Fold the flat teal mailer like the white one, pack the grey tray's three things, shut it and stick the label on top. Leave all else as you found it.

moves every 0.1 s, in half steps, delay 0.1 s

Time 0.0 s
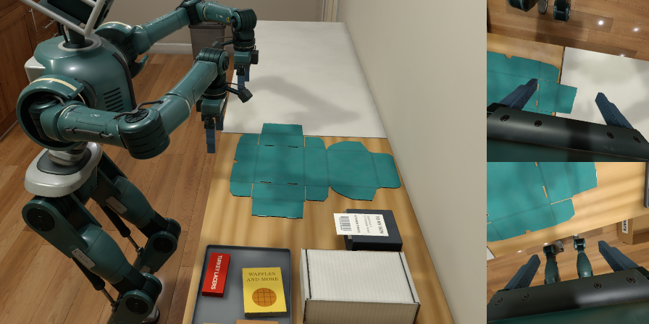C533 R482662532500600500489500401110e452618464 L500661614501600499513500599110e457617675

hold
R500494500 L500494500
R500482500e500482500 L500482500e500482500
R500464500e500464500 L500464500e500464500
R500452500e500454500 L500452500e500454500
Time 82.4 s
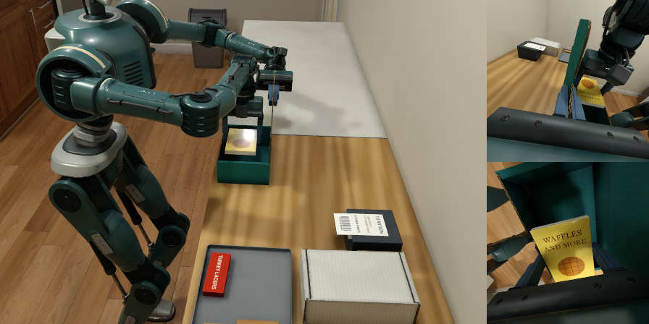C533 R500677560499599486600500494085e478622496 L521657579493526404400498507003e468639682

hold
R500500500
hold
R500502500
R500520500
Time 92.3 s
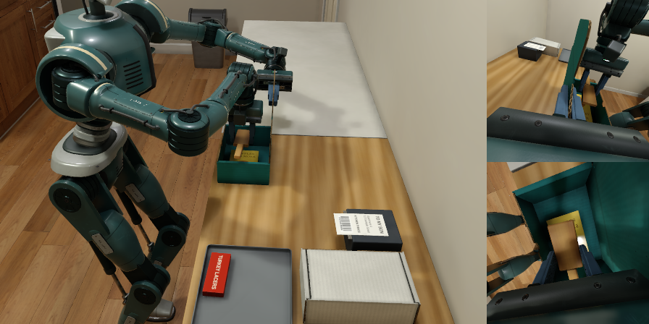C533 R499677560501599514599501489043e472626480 L521657579493526404400498507003e468639682

R502500533499492498500e512498530
hold
hold
hold
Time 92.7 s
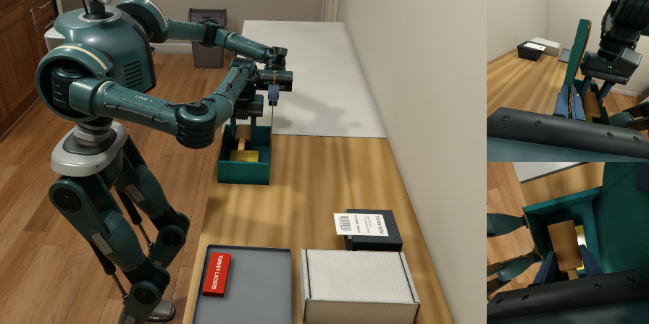C533 R500677566501599513600500494043e475626488 L521657579493526404400498507003e468639682

hold
hold
R502526508
R502552512
R499570511
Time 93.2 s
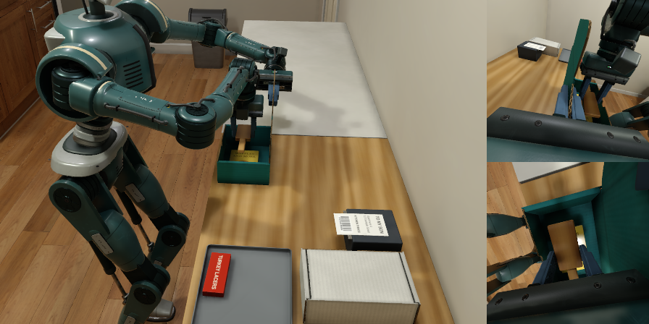C533 R500681567501599513600500494043e475629489 L521657579493526404400498507003e468639682

R501570504
R501560502
R500542500500500500513
R500522500
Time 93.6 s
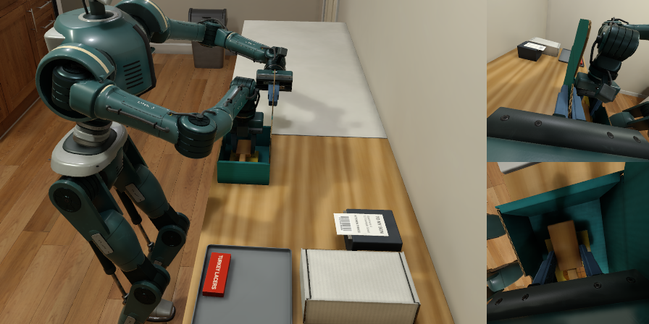C533 R500693568501599514600500494043e474634490 L521657579493526404400498507003e468639682

hold
hold
hold
hold
R500476500
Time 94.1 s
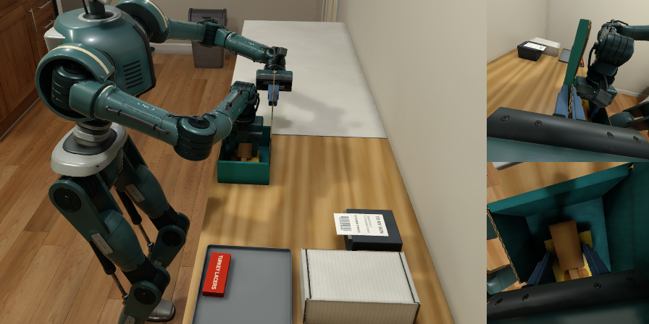C533 R500695568501599513600500494056e474636490 L521657579493526404400499507003e468639682

R499442498500500500503
R498410486e506448479
R495402466
R492432425
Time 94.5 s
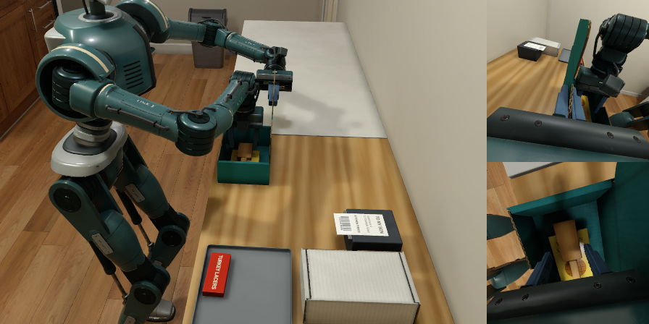C533 R500684567501599514600500494059e475630488 L521657579493526404400498507003e468639682

R488472386
R485496364501502502500
R484502360
R482504363e414492398
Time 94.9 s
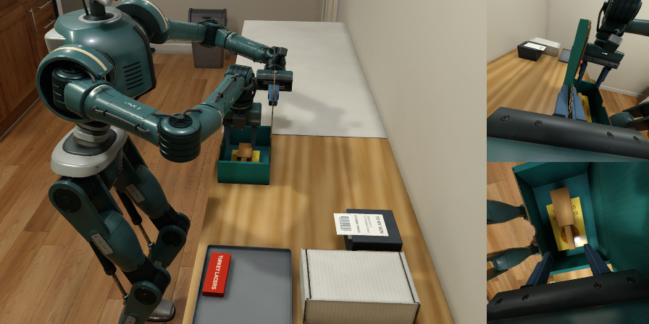C533 R498675546501599514600500493059e466626470 L521657579493526404400498507003e468639682

R482504363e409490410
R485504364e407486421
R485502364500502500500
R484498362
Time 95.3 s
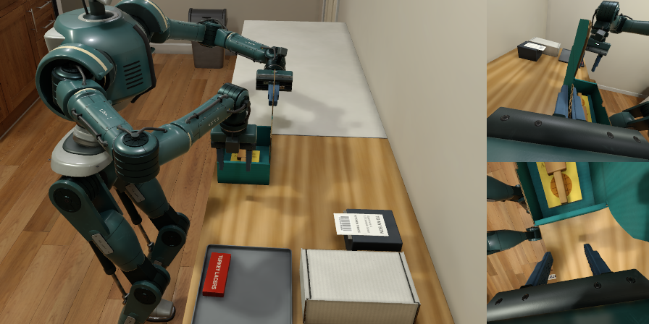C533 R494676513501599514600500493059e442623446 L521657579493526404400498507003e468639682

R482496363498502501500
R483494365498502501500
R485496364
R485496364500502500500
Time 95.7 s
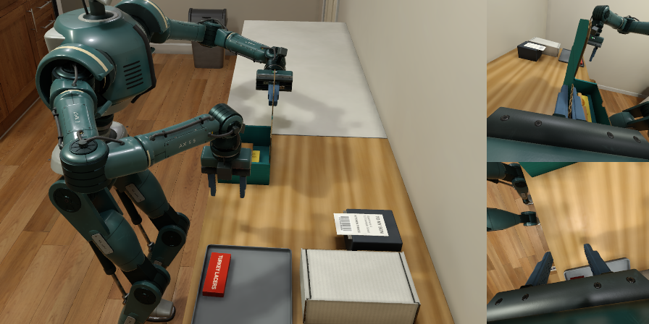C533 R491675488501599514600500491059e427621439 L521657579493526404400498507003e468639682

R483498365
R483506377498502501500
R487514391
R491516415
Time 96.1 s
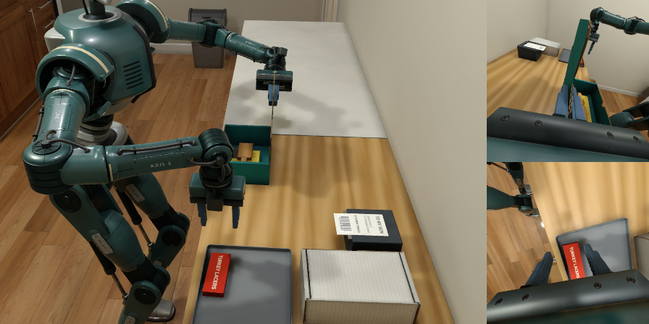C533 R488675460501599514599501490059e413620436 L521657579493526404400498507003e468639682

R493514439
R496508470
R499502490
hold
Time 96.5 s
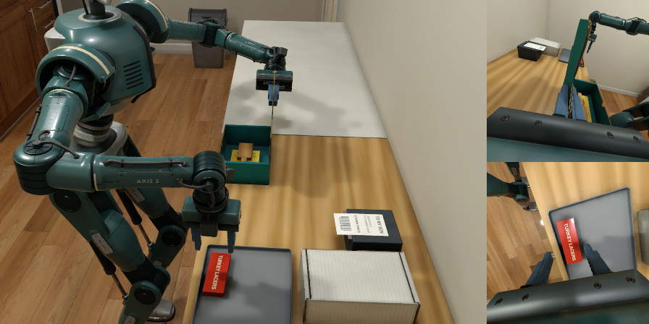C533 R486678446501599514599501490059e410620436 L521657579493526404400498507003e468639682

hold
R503526503499500498497
R506552506
R506568506500502500497e515506501
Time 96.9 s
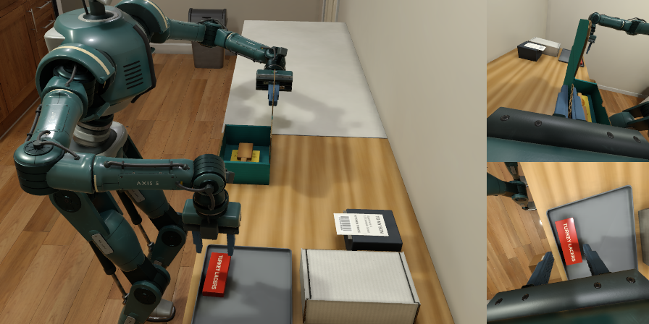C533 R487682447501599514599500490056e410620436 L521657579493526404400498507003e468639682

R508568504e511508503
R505558503499500498500
R501542502
R502522499
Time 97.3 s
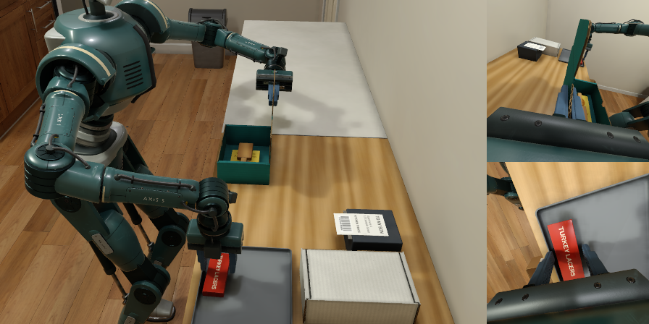C533 R488695447502599514599500489053e413623436 L521657579493526404400498507003e468639682

R504508499
R508508499500500500497
R510508499
R508512499
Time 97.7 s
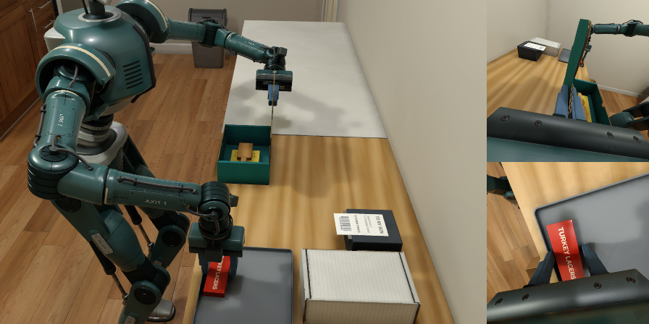C533 R489696447501599514599500489051e415623437 L521657579493526404400498506003e468639682

R506514498
R506514498
hold
hold
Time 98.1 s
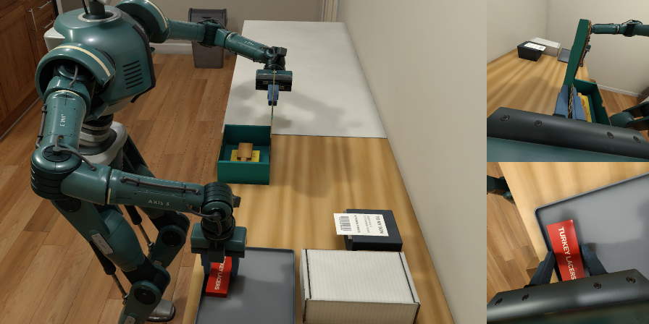C533 R489696447500599514599501489051e416624437 L521657579493526404400499506003e468639682

hold
R502504499
R502498499
R502498499
R502498499
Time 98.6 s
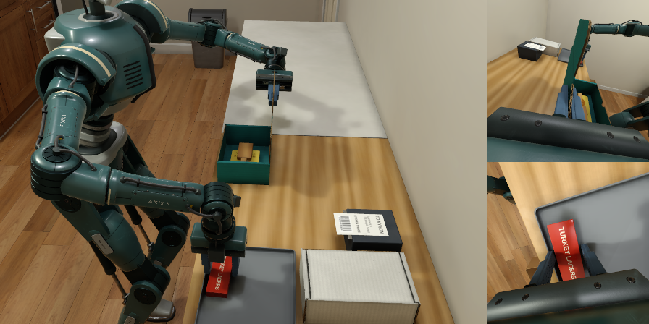C533 R489696447501599514599501489051e416623437 L521657579493526404400498507003e468639682

R504500501
R510500499
R512500498
R512500498
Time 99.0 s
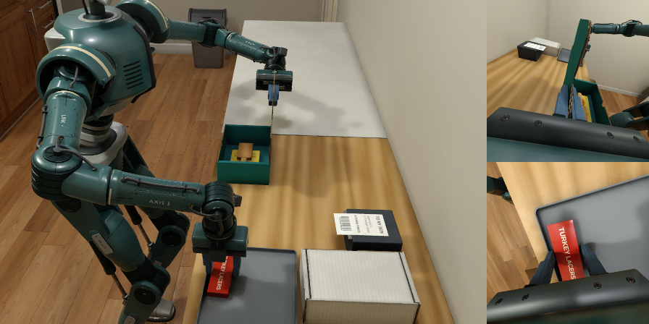C533 R491695447502599514599500489051e416624437 L521657579493526404400498507003e468639682

R508504499
R504508501
R500512500
R500514500
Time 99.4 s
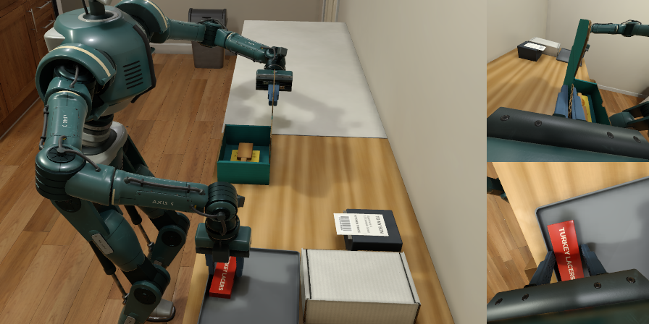C533 R492696447501599514599500489051e418624437 L521657579493526404400498507003e468639682

R500514500
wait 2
R499506498493502498500
R497502499485502501500
R497502497481504500500
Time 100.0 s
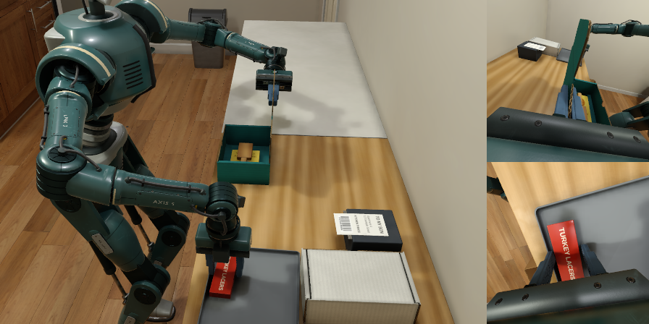C533 R492696447501599510599500489050e418624437 L521657579493526404400498507003e468639682

R497502497481504500500
hold
hold
hold
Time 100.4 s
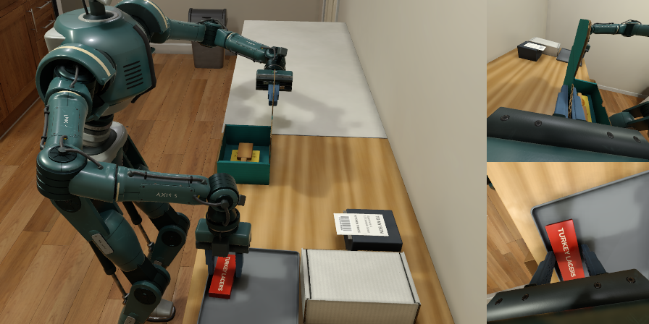C533 R491696446501600500599499487050e418624437 L521657579493526404400498507003e468639682

R497502499500500500497
R497504499
R500504500500500500497
hold
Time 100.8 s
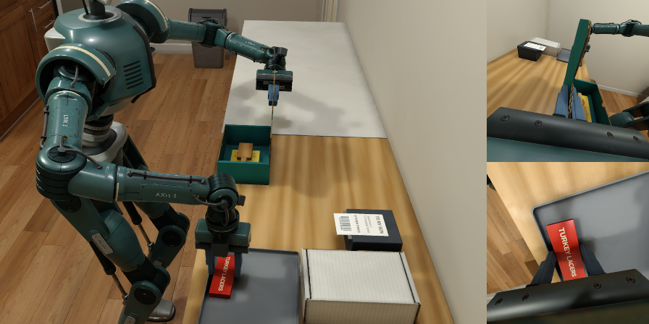C533 R491696446501600500599499487045e418624437 L521657579493526404400498507003e468639682

R500504500500500500497
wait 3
R502498499
R502492499
R506490500
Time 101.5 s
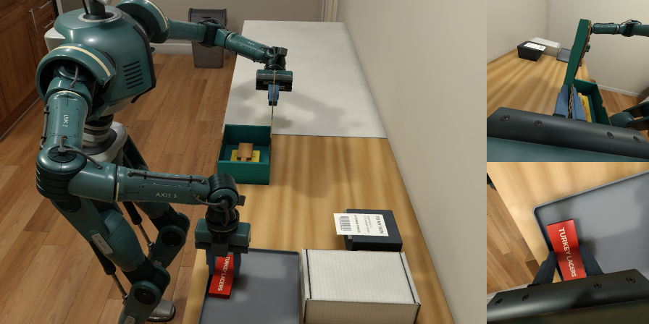C533 R491696446500600500599500487044e418624437 L521657579493526404400498507003e468639682

R512494498
R516500499
R518502498
R512504498
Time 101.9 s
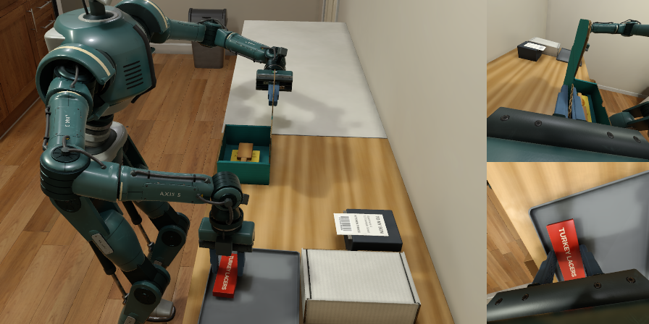C533 R494695446500600500599500487044e420624438 L521657579493526404400498507003e468639682

R506506498500500500507
R502506499
hold
hold
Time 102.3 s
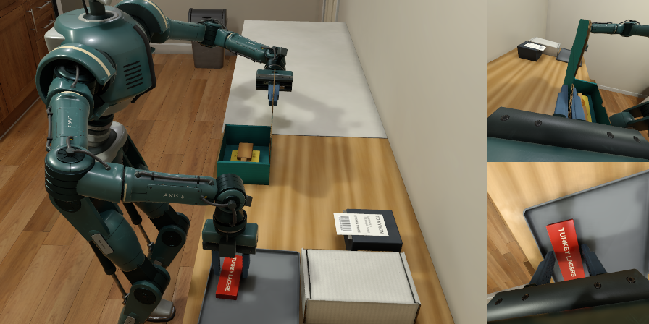C533 R495696446500600500599500487051e421625438 L521657579493526404400498507003e468639682

hold
R500506500
R500510500
R500512500
R500510500
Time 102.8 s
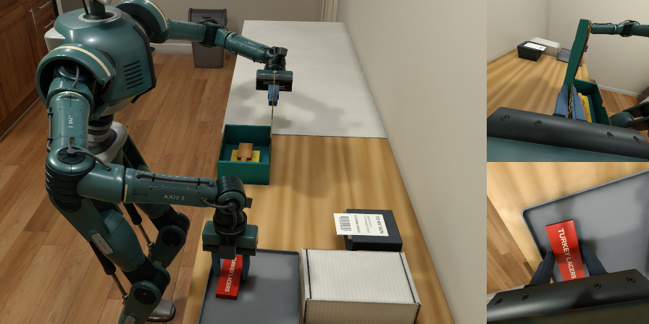C533 R495697446500600500599500487051e421625438 L521657579493526404400498507003e468639682

hold
hold
hold
R500500500500500500497
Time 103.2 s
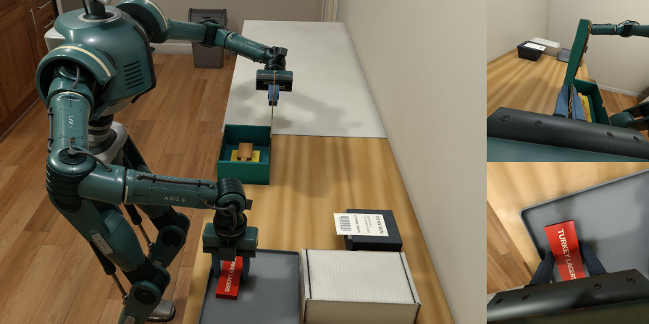C533 R495698446500600500599500487051e422625438 L521657579493526404400498507003e468639682

hold
R500500500500500500497
hold
R500500500500500500497
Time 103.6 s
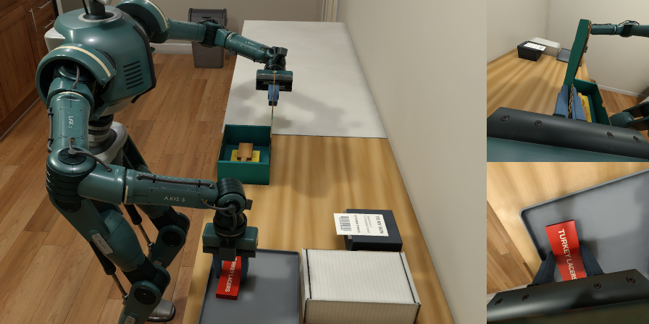C533 R495698446500600500599500487044e422625438 L521657579493526404400498507003e468639682

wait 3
R498478501
R499454504
R499434523
R500430551500498500500e497476497
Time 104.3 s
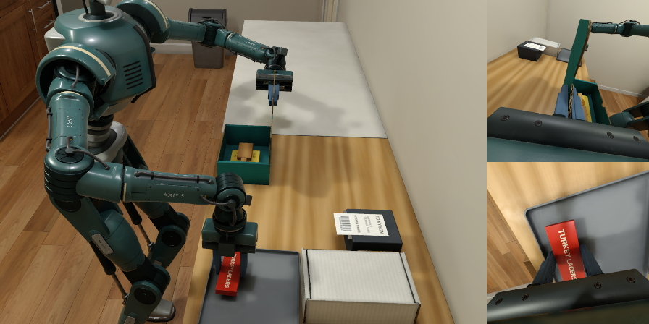C533 R495692447501600500599499487044e421623438 L521657579493526404400498507003e468639682

R498446585
R497468613501498502500
R495484626501498502500
R497486627500498500500
